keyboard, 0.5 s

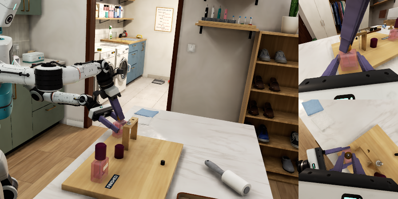R -97 475 1258, 37 91 21, 50 0 -87, 29. L -85 533 1254, 79 29 -55, -57 0 -82, 66. Camera 603, 3 29 96, 100 -9 0

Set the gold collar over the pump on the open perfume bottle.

R> d1 f5 z15 L> x14
